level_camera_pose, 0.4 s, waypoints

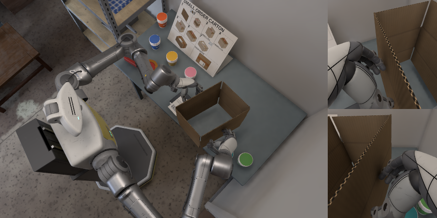R 180 1114 227, -33 84 44, 86 7 50, 59, tips 12 13 134, 25 88 135, 7 88 135, -11 89 131. L 69 1116 420, 22 84 -50, -86 -8 -51, 60, tips 12 -13 134, 25 -89 135, 7 -89 135, -11 -89 131. Base. Camera 1374, -7 95 32, 100 7 0
R545779307467584544586507550059t500500500i500500500m500500500r500500500 L517779355522584450414492449060t500500500i500500500m500500500r500500500 B500500500

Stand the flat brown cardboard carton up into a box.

R553784312466584543585508553059i502501501 L524784359523583450415492448059i502501500r500499500
